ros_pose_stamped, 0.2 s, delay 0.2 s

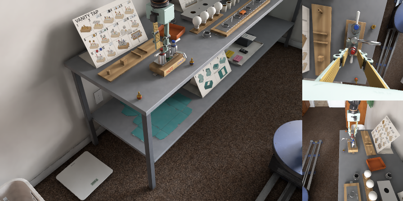R 847 492 959, -1 -1 -100, -100 0 1, 42. Base. Camera -37 1519 1842, 50 -52 -69, -75 -66 -5
pose: {position: {x: 0.8465, y: 0.4917, z: 0.9585}, orientation: {x: 0.706, y: -0.708, z: -0.001, w: 0.005}}
gripper: {position: 0.0416}
base: {forward: 0.0000, left: 0.0000, turn_left: 0.000}

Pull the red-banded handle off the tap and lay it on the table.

pose: {position: {x: 0.8464, y: 0.4914, z: 0.9386}, orientation: {x: 0.706, y: -0.708, z: -0.001, w: 0.001}}
